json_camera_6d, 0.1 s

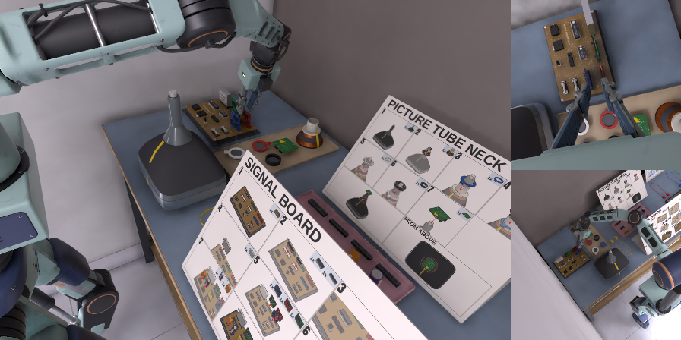R -29 -201 1032, -26 45 86, 86 -30 42, 25. Base. Camera 624, 6 -76 -64
{"arm": {"position": [-0.029, -0.201, 1.032], "rotation": [-0.446, -0.841, 0.306, 0.857, -0.303, 0.416], "gripper": 0.025}, "base": [0.000, 0.000, 0.000]}

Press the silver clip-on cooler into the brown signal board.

{"arm": {"position": [-0.008, -0.158, 0.983], "rotation": [-0.466, -0.811, 0.354, 0.851, -0.302, 0.429], "gripper": 0.030}, "base": [0.000, 0.000, 0.000]}
